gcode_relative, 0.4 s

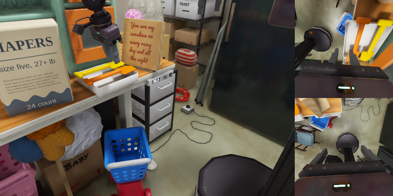R 372 54 1127, 0 0 -100, 0 -100 0, 110. L 491 454 988, 0 -23 -97, 100 2 0, 34. Camera -89 822 1243, 62 -58 -53, -68 -73 0

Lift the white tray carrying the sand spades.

T1 G91 G1 X-0.1 Y-0.4 Z-19.1
T2 G91 G1 X-0.3 Y0.0 Z-19.0
